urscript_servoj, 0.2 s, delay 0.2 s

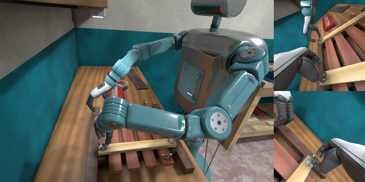R joints 83 1 -85 63 40 -69 66, 621 39 88, 1 0 -100, 100 6 1, 30, tips 15 27 123, 22 73 125, 4 73 125. L joints 62 29 -32 61 74 -82 -57, 605 239 87, 0 0 -100, -37 93 0, 30, tips 16 -28 124, 21 -73 125, 4 -72 125. Torso joints 283. Base. Camera 614 654 520, -24 -85 -47, -97 23 8
servoj([1.4482, 0.0115, -1.4885, 1.1049, 0.7067, -1.2095, 1.1527]) # right
rq_move(175) # right
set_thumb([0.015, 0.027, 0.123]) # right
set_index([0.022, 0.073, 0.125]) # right
set_middle([0.004, 0.073, 0.125]) # right
servoj([1.0844, 0.5046, -0.5586, 1.0727, 1.2959, -1.4345, -0.9873]) # left
rq_move(176) # left
set_thumb([0.016, -0.028, 0.124]) # left
set_index([0.021, -0.073, 0.125]) # left
set_middle([0.004, -0.072, 0.125]) # left
set_torso([0.283])
set_base([0.000, 0.000, 0.0000])

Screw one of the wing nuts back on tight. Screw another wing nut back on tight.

servoj([1.4478, -0.1187, -1.4777, 0.9295, 0.7084, -1.1760, 1.1142]) # right
rq_move(154) # right
set_thumb([0.014, 0.019, 0.125]) # right
servoj([1.2103, 0.4264, -0.5694, 0.7807, 1.2875, -1.4252, -1.1418]) # left
rq_move(156) # left
set_thumb([0.018, -0.019, 0.125]) # left
set_base([0.000, 0.000, 0.0003])
